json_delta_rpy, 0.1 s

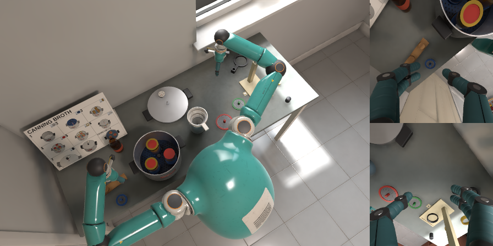R 412 -471 195, 0 0 -100, 47 -88 0, 76, tips 0 -47 145, 12 46 146, -12 46 147. L 378 327 222, 1 0 -100, -90 -43 -1, 43, tips 0 31 145, 12 -30 146, -12 -30 146. Base. Camera -75 261 1424, 30 -27 -92, -75 -66 -5

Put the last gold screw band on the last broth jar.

{"right": {"position": {"x": -0.3, "y": -27.3, "z": -0.8}, "rotation": {"roll": 0.1, "pitch": -0.2, "yaw": 0.4}}, "left": {"grip": 0.35}}
